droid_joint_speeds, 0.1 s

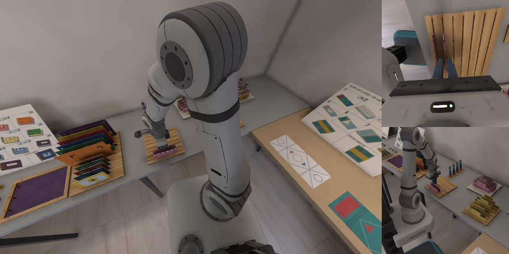R joints -36 16 134 0 30 117, 353 216 878, 0 1 -100, 99 16 0, 10. Torso joints 458. Camera -3 136 1482, 60 -12 -79, -19 -98 0

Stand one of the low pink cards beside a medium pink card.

[-0.03, 0.15, 0.02, 0.00, -0.17, 0.03, 0.91, 0.000]
